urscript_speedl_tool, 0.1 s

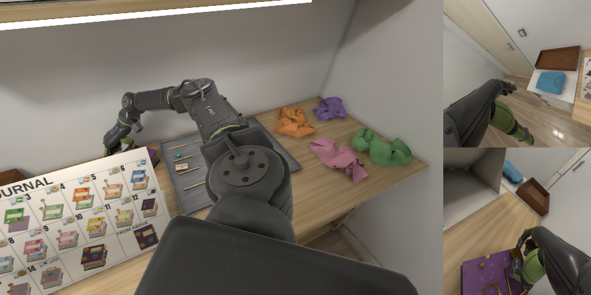R -377 552 510, 0 100 0, -88 0 -47, 9, tips 15 31 107, 20 65 109, 6 45 69, -10 42 61, -21 40 56. L -516 98 -174, 0 100 0, 97 0 -26, 96, tips 15 12 123, 21 -106 124, 4 -106 125, -13 -107 122, -28 -104 102. Base. Head -75 45. Camera 622, 0 70 71, 100 0 0

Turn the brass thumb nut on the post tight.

speedl(in_tool([0.000, 0.000, 0.000, 0.00, 0.00, 0.00]), a=5) # right
rq_move(255) # right
set_thumb([-0.013, -0.082, 0.027]) # right
set_index([-0.008, 0.072, 0.026]) # right
set_middle([0.000, 0.000, 0.000]) # right
set_ring([0.000, 0.000, 0.000]) # right
set_little([0.000, 0.000, 0.000]) # right
speedl(in_tool([0.000, 0.000, 0.000, 0.00, 0.00, 0.00]), a=5) # left
rq_move(0) # left
set_thumb([0.000, 0.000, 0.000]) # left
set_index([0.000, 0.000, 0.000]) # left
set_middle([0.000, 0.000, 0.000]) # left
set_ring([0.000, 0.000, 0.000]) # left
set_little([0.000, 0.000, 0.000]) # left
set_base([0.000, 0.000, 0.00])
set_head([0.00, 0.00])
